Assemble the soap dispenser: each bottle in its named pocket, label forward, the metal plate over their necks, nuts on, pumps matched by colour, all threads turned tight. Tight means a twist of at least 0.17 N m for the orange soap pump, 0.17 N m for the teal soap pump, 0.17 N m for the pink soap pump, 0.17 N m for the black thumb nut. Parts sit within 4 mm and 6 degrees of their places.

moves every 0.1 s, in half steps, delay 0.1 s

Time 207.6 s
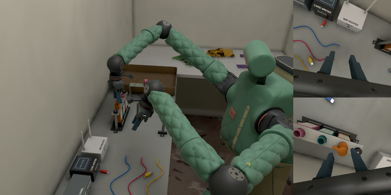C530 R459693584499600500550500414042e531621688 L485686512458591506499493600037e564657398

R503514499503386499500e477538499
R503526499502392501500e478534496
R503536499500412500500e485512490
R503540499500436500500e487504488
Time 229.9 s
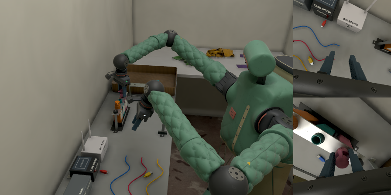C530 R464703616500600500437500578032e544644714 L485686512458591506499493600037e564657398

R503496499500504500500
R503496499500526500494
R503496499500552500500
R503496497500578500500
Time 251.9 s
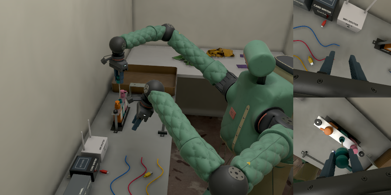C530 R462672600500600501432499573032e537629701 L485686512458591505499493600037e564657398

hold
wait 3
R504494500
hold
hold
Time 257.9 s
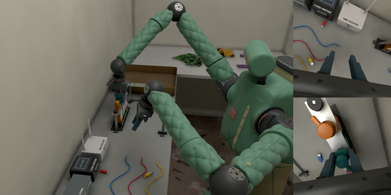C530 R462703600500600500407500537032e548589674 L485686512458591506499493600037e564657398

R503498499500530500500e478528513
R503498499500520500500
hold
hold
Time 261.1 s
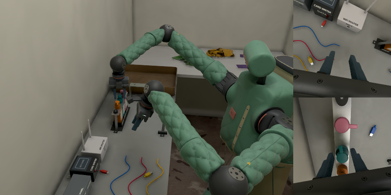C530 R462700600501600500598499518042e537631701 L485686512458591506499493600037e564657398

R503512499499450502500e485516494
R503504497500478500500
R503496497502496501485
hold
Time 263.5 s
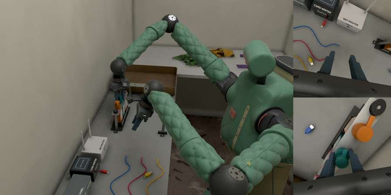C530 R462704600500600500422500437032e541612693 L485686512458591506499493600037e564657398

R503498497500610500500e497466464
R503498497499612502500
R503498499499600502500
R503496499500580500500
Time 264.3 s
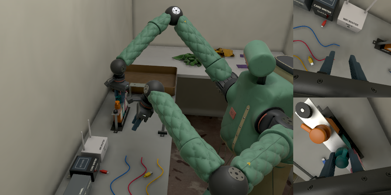C530 R462704600500600500415500553032e545597682 L485686512458591506499493600037e564657398

R503496499500498500510
hold
hold
hold
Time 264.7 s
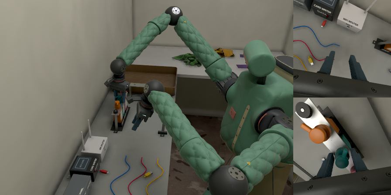C530 R462704600500600500415500553042e545598682 L485686512458591506499493600037e564657398

R503494499
R503486499
R503474499
R503462499
R503454499
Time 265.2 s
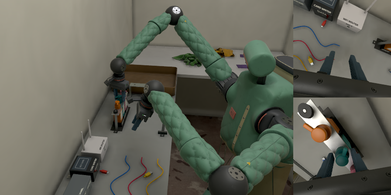C530 R462702600500600500415500553042e546597682 L485686512458591506499493600037e564657398

R503458499
R503466499500496500500
R503480499500476500500
R503492499500450500500
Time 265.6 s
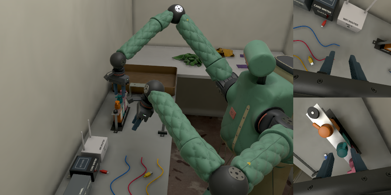C530 R462694600500600500414500552042e549595683 L485686512458591506499493600037e564657398

R503498499500420500500
R503498499500396500500
R503496499500386500500
R503496499500384500500e469556524
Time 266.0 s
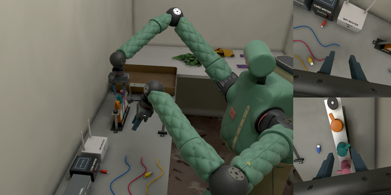C530 R462693600500600500400500499042e546602688 L485686512458591506499493600037e564657398

R503496497499380502500
R503498499499384502500
R503498499500380500500
R503496497500382500500e474544507
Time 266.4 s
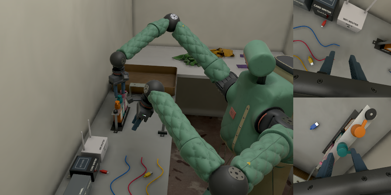C530 R462693600500600500436500423042e543612695 L485686512458591506499493600037e564657398

R503496499500386500500
R503498499500386500500
R503496499500386500500e477534504
R504496500502390501500
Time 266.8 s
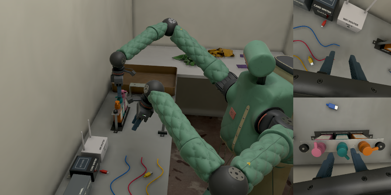C530 R461693600500600499517499401042e541620698 L485686512458591506499493600037e564657398

R503496499499388502500
R503498499500386500500e480532501
R503498499500388500500
R503498497500388500500
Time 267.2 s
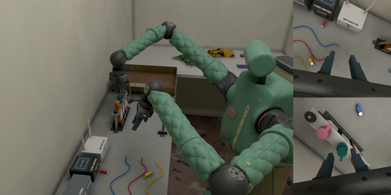C530 R462693600500600500578500437042e539626701 L485686512458591506499493600037e564657398

R503496497500388500500e482526497
R503496499500386500500
R503496499499386502500
R503496499499388502500e484522498
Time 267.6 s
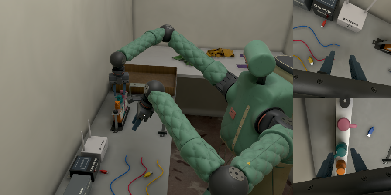C530 R462693600501600500597500525042e537632702 L485686512458591506499493600037e564657398

R503496497500386500500
R503498499500386500500e483524495
R503496499500396500500
R503496499500418500500e494490489
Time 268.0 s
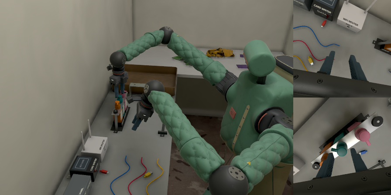C530 R462693600500600500555500584042e535636703 L485686512458591506499493600037e564657398

R503500499499444502500
R503514499501472503500e492494488
R503532499e491492486
R501540498500500500500e491486484
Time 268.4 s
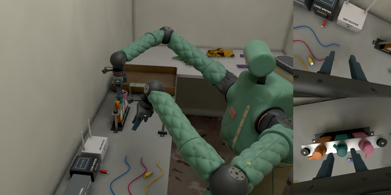C530 R462694600500600500503500600042e536635703 L485686512458591506499493600037e564657398

R503538499
R504528500
R503516499
R503504499
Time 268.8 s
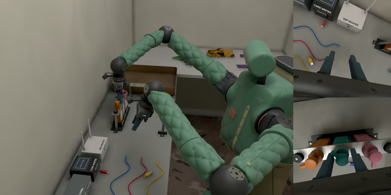C530 R462703600500600500503500600042e536633702 L485686512458591506499493600037e564657398

R503498499500500500484
hold
hold
hold
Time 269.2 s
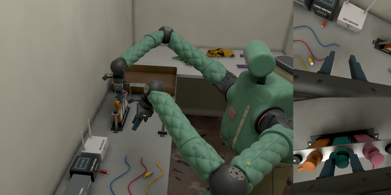C530 R462704600500600500503500600032e536634702 L485686512458591506499493600037e564657398

R503496497500508500500
R503496497500530500494
R503496499500558500500
R503496499500586500500
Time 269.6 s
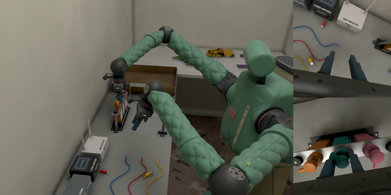C530 R462704600500600500508500600032e536633702 L485686512458591506499493600037e564657398

R503496499500606500500e495484485
R503496499499612502500
R501498498499612502500
R501496498500614500500e495476481
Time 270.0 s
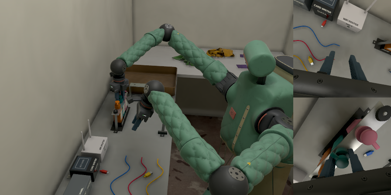C530 R462704600500600500568500574032e537629701 L485686512458591506499493600037e564657398

R501496498500616500500
R503496499500614500500
R503496499502614501500e496474477
R503496499502616501500
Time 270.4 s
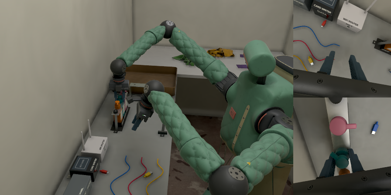C530 R462704600501600499599499489032e538623698 L485686512458591506499493600037e564657398

R503498499500616500500
R503496499500612500500
R503496499500614500500
R503496499500614500500
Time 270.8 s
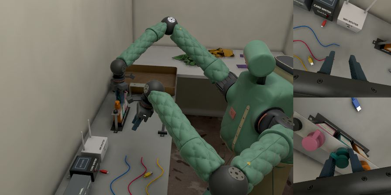C530 R462704600500600500557500418032e540615694 L485686512458591506499493600037e564657398

R503496499500612500500e497464464
R503498497500612500500
R503496497500608500500e493476469
R503496497500590500500e487502488
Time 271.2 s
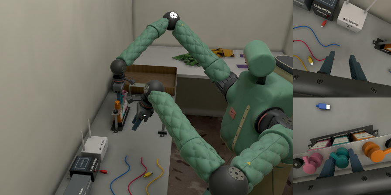C530 R461704600500600500476500403032e543606688 L485686512458591506499493600037e564657398

R503496499498570499500
R503498499498550499500e487504490
R503496497500536500500e484512496
hold
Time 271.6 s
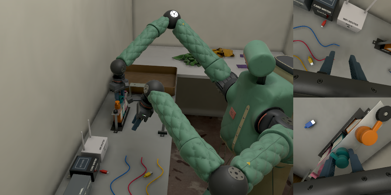C530 R462704600500600500430500428033e543605687 L485686512458591506499493600037e564657398

R503496499
hold
hold
R503496499500504500512
hold
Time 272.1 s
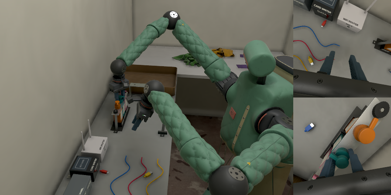C530 R462704600500600500426500433032e543606688 L485686512458591506499493600037e564657398

hold
hold
hold
R503494499
R503484499
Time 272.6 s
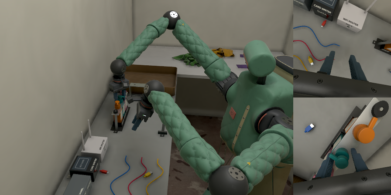C530 R462704600500600500425500434044e543606688 L485686512458591506499493600037e564657398

R503468499
R504450500499500502536
R506434502
R514428512501500507500
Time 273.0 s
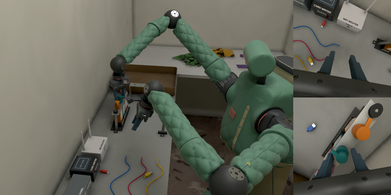C530 R462699600500600500425500434044e545604689 L485686512458591506499493600037e564657398

R533436530503500520500
R552446549503500529500
R565458563504500534500
R568466568505500536500
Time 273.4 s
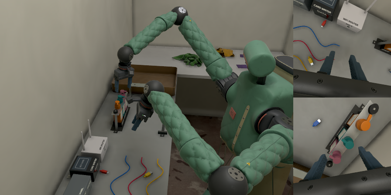C530 R468686606487599501425491434080e558601698 L485686512458591506499493600037e564657398

R565474565503500536500e586540582
R559478556503500531500e574550575
R548484543503500520500e551544555
R534488529503502510500
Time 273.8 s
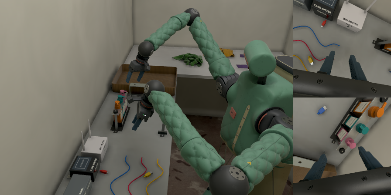C530 R480681619464593503430475434080e579609717 L486686512458591506499493600037e564657398

R521492517
R512494507
hold
hold
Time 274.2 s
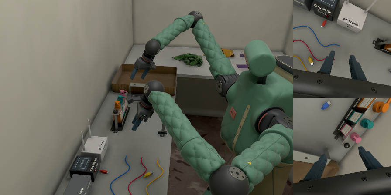C530 R486679624458591504431471434080e585614723 L485686512458591506498493600037e564657398

hold
hold
hold
hold
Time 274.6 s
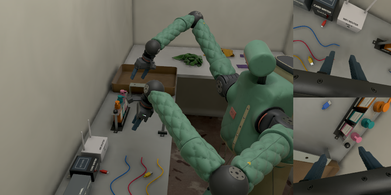C530 R486679625458591504431471434080e585614723 L485686512458591506499493600037e564657398

hold
hold
hold
hold
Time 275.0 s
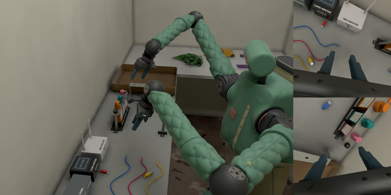C530 R486679625458591504431471434080e585614723 L485686512458591506499493600037e564657398

hold
hold
hold
hold
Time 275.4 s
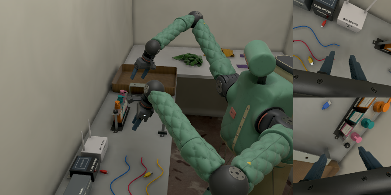C530 R486679625458591504431471434080e585614723 L485686512458591506499493600037e564657398

done
